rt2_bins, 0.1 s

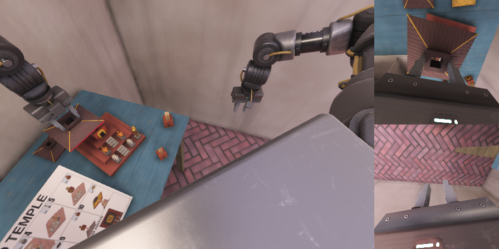R 401 -447 124, 0 0 -100, 45 89 0, 31. L 592 198 220, 0 0 -100, 50 -86 0, 52. Base. Camera 112 -30 716, 47 -24 -85, -46 -89 0

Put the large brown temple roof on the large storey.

0 128 128 128 128 128 128 183 133 120 127 128 129 128 158 128 128 128
